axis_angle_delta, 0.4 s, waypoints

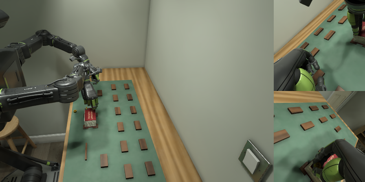R 448 46 898, 1 1 -100, 37 -93 0, 7, tips 16 35 124, 25 56 126, 6 59 125, -10 43 56, -22 42 51. L 440 251 923, -9 -18 -98, -89 45 0, 9, tips 18 -30 107, 18 -64 108, 7 -43 74, -10 -40 66, -21 -39 59. Base. Camera 482 -882 1587, 19 82 -53, 98 -19 6

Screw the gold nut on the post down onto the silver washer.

right position: 0.0 0.0 0.1; rotation: 0.00 0.03 -1.00 20.8; gripper: 0.0; thumb: 0.4 1.6 -0.5; index: -0.3 -1.0 -0.4; middle: 0.0 -0.8 -0.3; ring: 0.0 0.0 0.0; little: 0.1 -0.1 0.0
left position: 0.0 0.1 0.1; rotation: -0.85 -0.52 0.10 0.1; gripper: 0.9; thumb: 0.0 0.0 0.1; index: 0.0 0.0 0.0; middle: 0.0 0.0 0.0; ring: 0.0 0.0 0.0; little: 0.0 0.0 0.0
base: 0.0 0.0 0.0
